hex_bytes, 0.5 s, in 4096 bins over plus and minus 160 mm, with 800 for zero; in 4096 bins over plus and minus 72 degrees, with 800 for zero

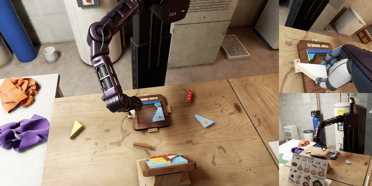R -31 766 515, 0 100 -1, 62 0 78, 25, tips 13 20 104, 20 59 106, 5 56 105, -9 36 47, -18 35 42. Base. Camera 874, 0 78 63, 100 0 0

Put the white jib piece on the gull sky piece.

720A768DA7FE801395DF4800800800800800800800800800800800800800800800800800800
